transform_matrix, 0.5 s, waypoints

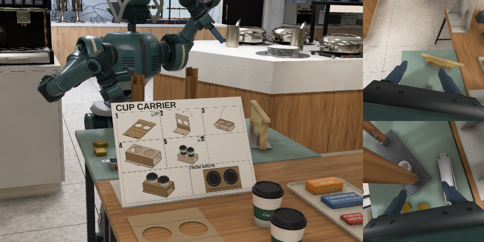R 522 -254 169, 2 47 -88, 97 -23 -10, 90. L 409 218 408, 22 63 -74, 90 -42 -9, 80. Base. Camera 1907 -880 572, -82 51 -27, 52 85 3
right matrix: 0.251 0.968 0.019 0.522 0.852 -0.230 0.471 -0.254 0.460 -0.102 -0.882 0.169; gripper: 0.090
left matrix: 0.371 0.902 0.220 0.409 0.651 -0.422 0.631 0.218 0.662 -0.091 -0.744 0.408; gripper: 0.080
base: 0.000 0.000 0.000

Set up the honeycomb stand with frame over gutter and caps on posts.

right matrix: 0.258 0.966 0.003 0.602 0.963 -0.258 0.077 -0.249 0.075 -0.017 -0.997 0.100
left matrix: 0.647 0.673 0.359 0.397 0.535 -0.736 0.415 0.342 0.543 -0.076 -0.836 0.363
